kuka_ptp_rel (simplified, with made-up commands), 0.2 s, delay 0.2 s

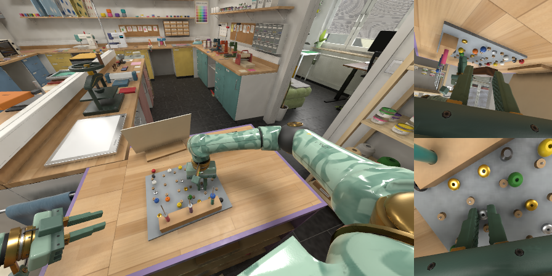R joints 74 36 -90 99 110 -97 113, 421 -147 22, -16 6 -99, 35 94 0, 14. L joints 89 72 -114 119 -55 27 101, 403 185 111, 21 -79 -57, 97 26 -1, 30. Torso joints 357. Base. Head -25 41. Camera 136 -36 553, 69 -32 -65, -43 -90 0

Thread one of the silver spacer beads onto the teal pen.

R: PTP_REL {A1 2.62, A2 1.33, A3 -0.18, A4 3.38, A5 2.79, A6 -1.68, A7 2.65}
R: GRIP(0.0)
